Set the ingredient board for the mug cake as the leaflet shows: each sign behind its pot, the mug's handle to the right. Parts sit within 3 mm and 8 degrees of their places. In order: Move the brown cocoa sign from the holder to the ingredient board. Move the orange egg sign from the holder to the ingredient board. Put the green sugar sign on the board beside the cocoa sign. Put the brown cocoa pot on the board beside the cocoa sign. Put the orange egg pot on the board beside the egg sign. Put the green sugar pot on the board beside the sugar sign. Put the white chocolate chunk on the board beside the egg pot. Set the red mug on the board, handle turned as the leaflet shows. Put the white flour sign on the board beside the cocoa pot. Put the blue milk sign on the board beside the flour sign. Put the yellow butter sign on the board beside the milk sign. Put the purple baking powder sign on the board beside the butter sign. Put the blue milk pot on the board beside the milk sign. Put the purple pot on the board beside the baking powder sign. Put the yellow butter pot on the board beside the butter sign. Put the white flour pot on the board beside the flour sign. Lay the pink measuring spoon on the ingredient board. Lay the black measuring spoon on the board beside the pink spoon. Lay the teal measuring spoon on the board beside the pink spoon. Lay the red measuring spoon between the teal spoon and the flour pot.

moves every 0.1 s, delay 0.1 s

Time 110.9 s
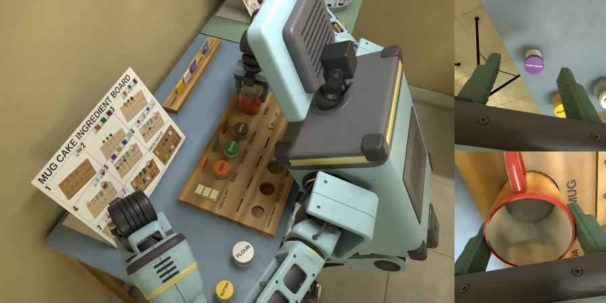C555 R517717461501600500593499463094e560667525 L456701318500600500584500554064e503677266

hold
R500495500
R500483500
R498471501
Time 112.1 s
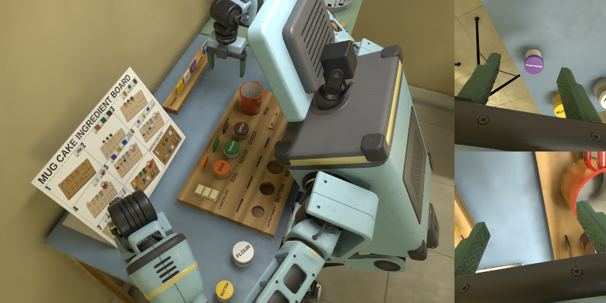C555 R493700475501600499593499464098e554662521 L456701318500600500584500554064e503677266

R457512526
R457513526501499501500e481503487
R457514527
R459513526
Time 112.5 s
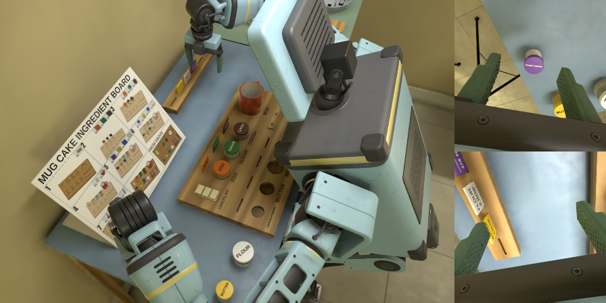C555 R474706486501600500594499465098e545665516 L456701318500600500584500554064e503677266

R463515523
R470516518
R480517512501499501500
R489514507
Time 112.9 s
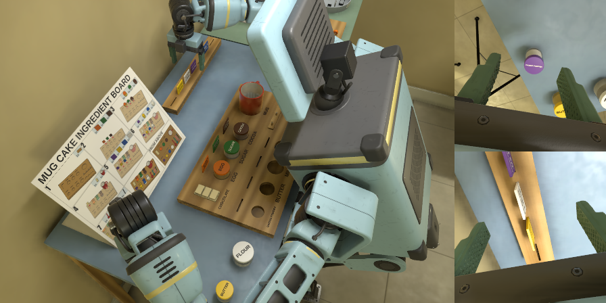C555 R459713495501600500594499465098e534668506 L455701318500600500584500554064e503677266

R495508503
hold
hold
hold
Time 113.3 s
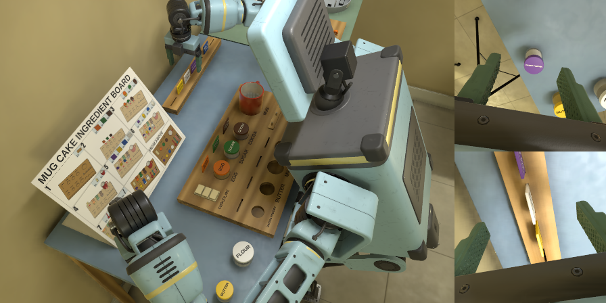C555 R458715496500600500594500465098e533669505 L456701318500600500584500554064e503677266

R500513501500500500460
R500526501500500500460
R500529500500500500460
R500523500500500500460
